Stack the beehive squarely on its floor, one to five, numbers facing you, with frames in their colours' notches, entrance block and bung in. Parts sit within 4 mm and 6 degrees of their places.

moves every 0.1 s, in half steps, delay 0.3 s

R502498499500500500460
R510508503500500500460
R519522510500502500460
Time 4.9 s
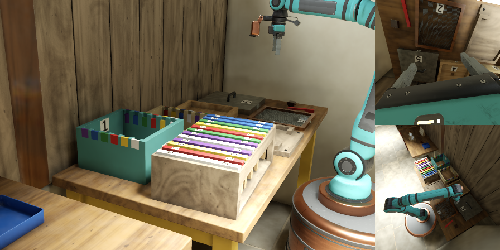C518 R607565744500600500493500400110

R536544520500504500460
R550566530500506500465
R562586538500508500500
R571598545500508500500
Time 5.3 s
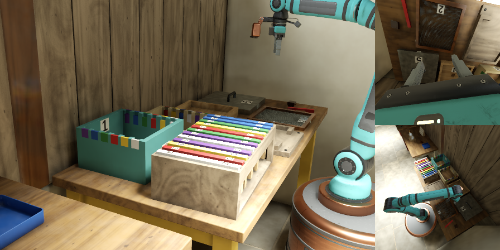C518 R609568745500600500492500400059

R575602548500508500500
R577604549502508499500
R577604547502510499500
R577606547502510499500
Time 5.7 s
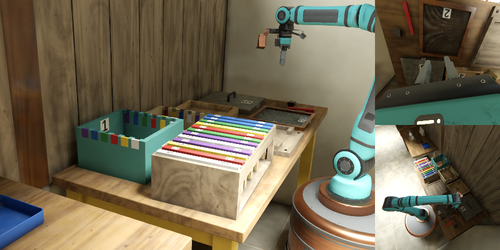C518 R619583752500600499487499401034

R577606547502510499500
R577606549502508499500
R577604549502508499500
R577604547502508499500
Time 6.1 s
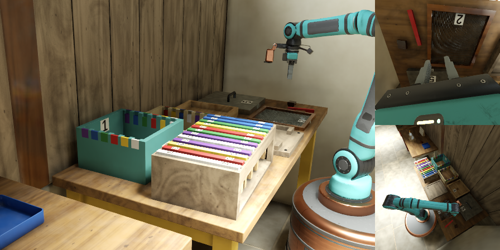C518 R634604762500600499481499402034

R573602544502508499500
R565598539500508500500
R551582531
R537562524502504499500
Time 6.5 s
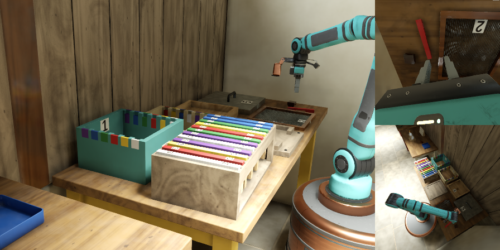C518 R647623770500600500476500403034

R523538515502502499500
hold
hold
hold
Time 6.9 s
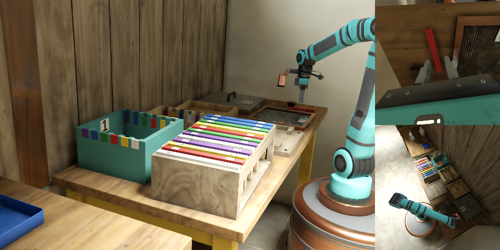C518 R654635775500600500473500404034

hold
hold
hold
R503496497
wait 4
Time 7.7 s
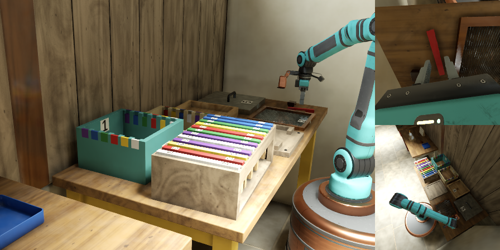C518 R654636776500600500473500404034

R500508500
R500522500500498500500
R500540500
R500548500
R501544497
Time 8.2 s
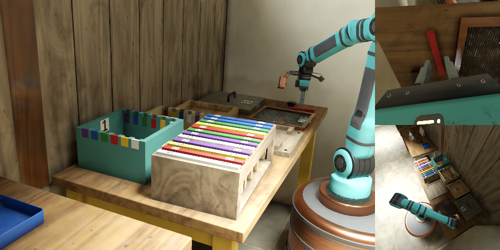C518 R654637776500600500473500404034

R502532499
R501516497
hold
hold
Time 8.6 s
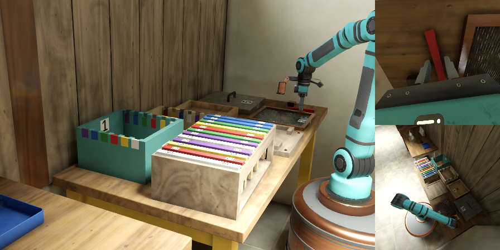C518 R654645776500600500474500403034

R502498499
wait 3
R501498497500500500466
hold
hold
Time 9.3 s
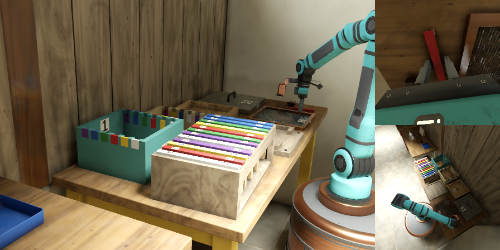C518 R654646776500600500474500403034

hold
hold
hold
R501480497
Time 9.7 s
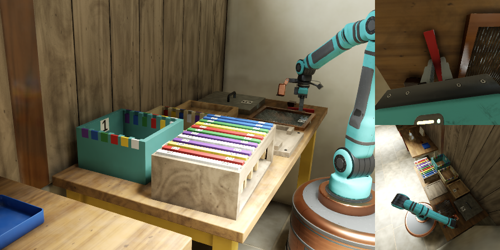C518 R654646776500600500474500403017

R500460494500498500500
R494434479500494500500
R486422458500488500500
R472428429501478502500
R463448405501470502500
R455472387500464500500
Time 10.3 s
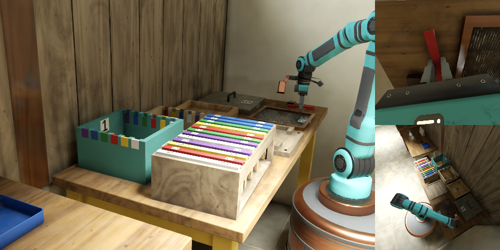C518 R653639774500600500476500403017

R451486377500462500500
R450494374498462501500
R450496374498460501500
R450498374498460501500
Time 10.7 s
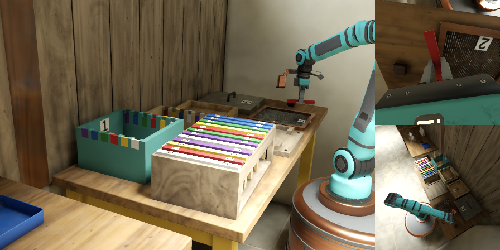C518 R648631760500600501491501400017

R450498374499460503500
R450496374499462503500
R450496374498462501500
R451498377498462501500
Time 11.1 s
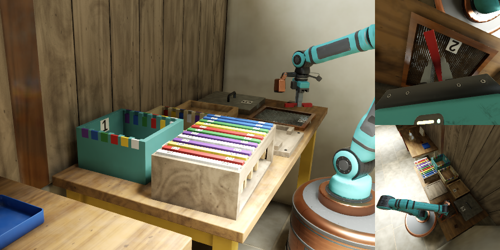C518 R638630736501600501518501402017

R453498381496462501500
R455498387496464501500
R456498388496464501500
R455498391498466501500
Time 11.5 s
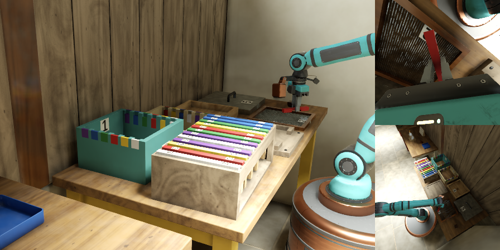C518 R631629717501600502537501407017

R455498391498466501500
R454498389498466501500
R453500387496464501500
R453500385496464501500
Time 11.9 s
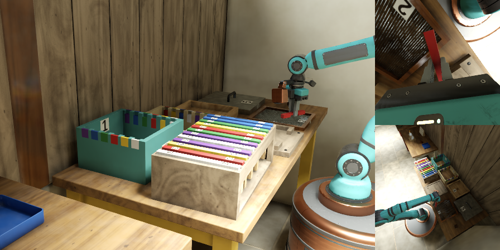C518 R622629695500600501558501419017

R451500382496464501500
R450502380498464501500
R452508384498464501500
R456514395497468499500
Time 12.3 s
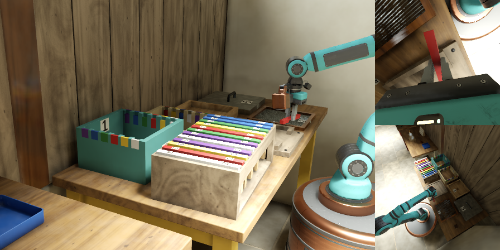C518 R614629675500600501574501433017

R468516418497474499500
R477514442497482499500
R489508468498490501500
hold
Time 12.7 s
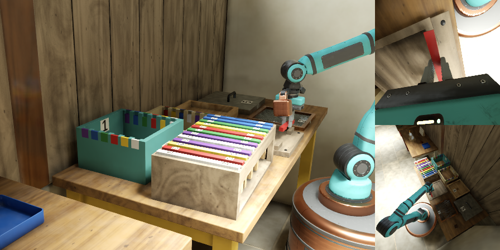C518 R606631656500600501586500450017

R500500496
hold
hold
hold
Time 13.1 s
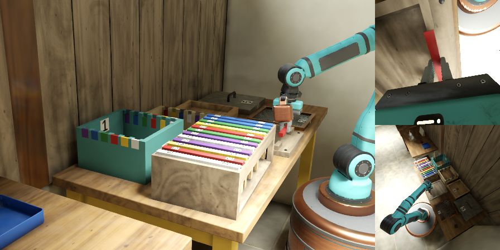C518 R604632650500600500589500455017

hold
R501498502
hold
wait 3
R504500499
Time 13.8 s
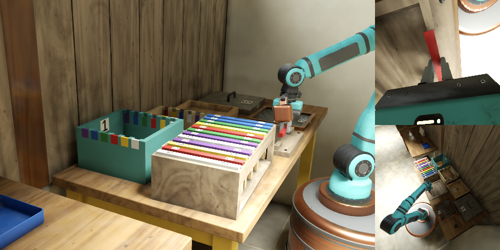C518 R604632650500600500589500455017

R506500498
R506504498
R504508499
R504512499
R503512501
R503512501
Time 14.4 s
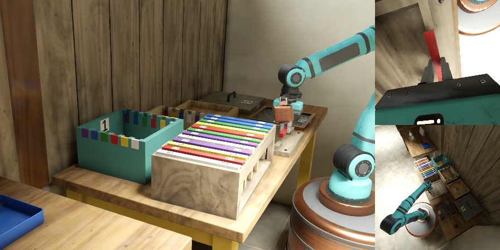C518 R605633650500600500589500455017

R503512501
R502512499
R502512499
R500512500
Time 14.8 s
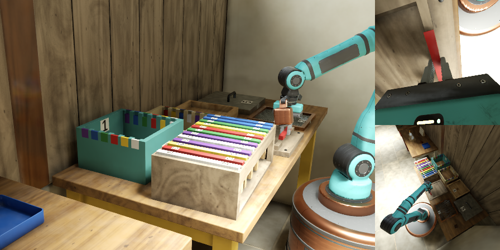C518 R605636650500600500589500455017

R502512499
R502512499
R502512499
R502510499
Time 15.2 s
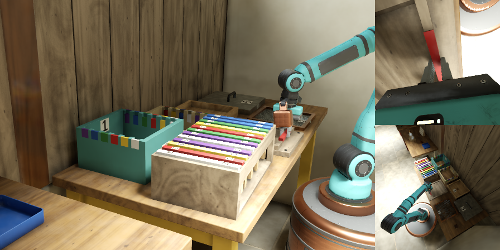C518 R605638650500600500589500455017

R503506501
hold
hold
R500498500
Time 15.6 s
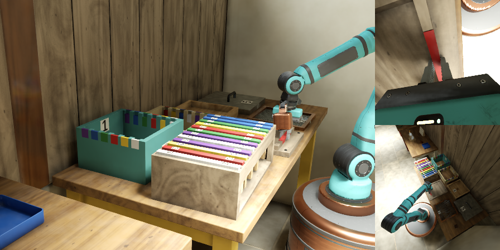C518 R605640650500600500589500455017

hold
hold
R502498499500500500517
hold
hold
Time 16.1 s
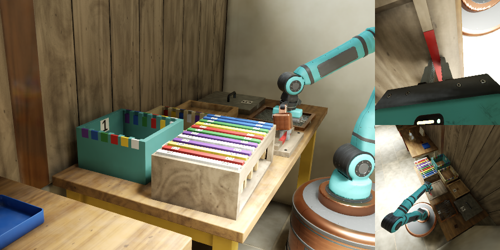C518 R605641650500600500589500455017

hold
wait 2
R503480501
R500458500
R493426494
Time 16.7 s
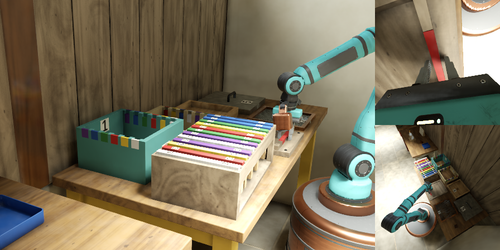C518 R605641650500600500589500455034

R480406488
R457398474
R434402464
R412420451
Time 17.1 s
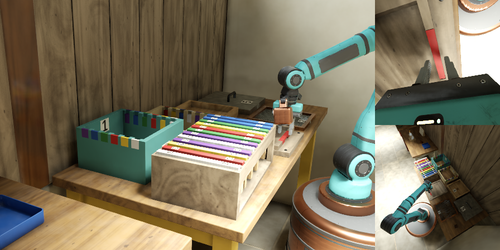C518 R604633649500600500589500455034

R398434443
R392444439500498500500
R391448436
R391448438
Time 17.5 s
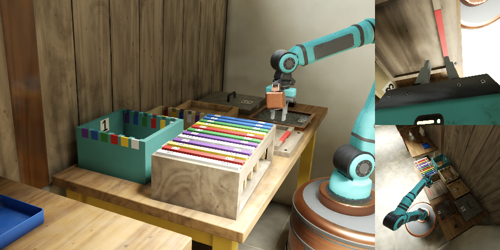C518 R590615642500600500589500455034

R391448438
R390452438
R390456438
R387464437
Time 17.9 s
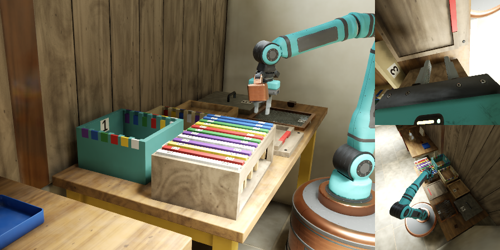C518 R571606630500600500590500456034

R386472435
R384482434
R382492435
R382498435
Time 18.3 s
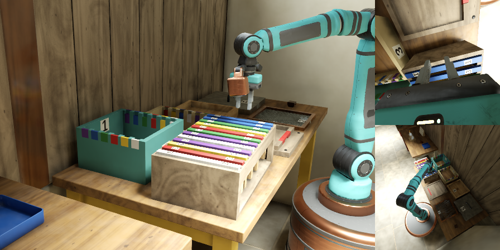C518 R551600619500600500590500456034

R384500436
R384500436
R384500436
R383500437
